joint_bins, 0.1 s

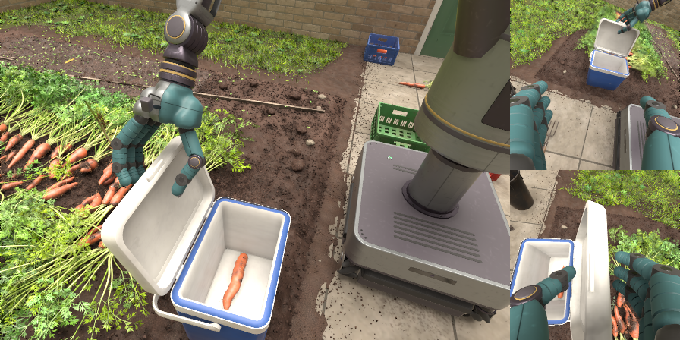R joints 83 59 30 85 17 10 -13, 552 -802 575, 58 -2 -82, 9 -99 9, 86, tips 0 -59 232, 37 56 235, 0 56 234, -37 56 235. L joints 35 65 24 99 21 32 -23, 644 15 682, 3 -81 -58, -95 -20 23, 202, tips 0 120 232, 37 -117 234, 0 -117 234, -37 -117 234. Torso joints 12. Camera 944 -427 1069, -71 -22 -67, -34 94 5

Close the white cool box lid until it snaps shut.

131 126 133 140 127 115 125 109 128 129 128 128 128 128 128 128 128 128 128 128 128 128 128 128 128 128 128 255 128 128 128 128 128 128 128 128 128 128 128 128 128
